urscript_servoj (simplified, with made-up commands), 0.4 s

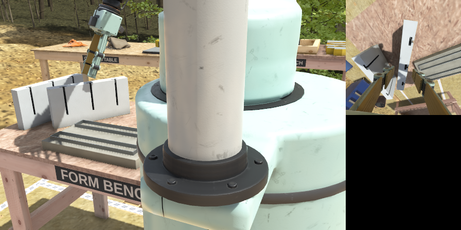R joints 48 67 60 27 63 61, 795 -634 918, 23 36 -91, -83 55 0, 67. Torso joints 221. Base. Camera -95 411 1185, 42 -84 -33, -90 -43 -3
servoj([0.8325, 1.1639, 1.0391, 0.4774, 1.1069, 1.0708])
rq_move(158)
set_torso([0.221])
set_base([0.000, 0.000, 0.0000])

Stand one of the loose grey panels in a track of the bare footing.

servoj([0.8369, 1.1717, 1.0338, 0.4768, 1.0981, 1.0663])
set_base([0.000, 0.000, 0.0001])
